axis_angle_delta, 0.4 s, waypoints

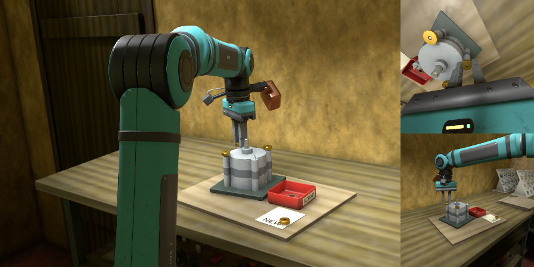R 762 180 124, 1 0 -100, 57 82 0, 22. Camera -375 -445 509, 80 54 -26, 54 -84 -7

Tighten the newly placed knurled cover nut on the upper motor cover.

position: -0.3 0.0 0.1; rotation: 0.00 0.01 -1.00 61.4; gripper: 0.0
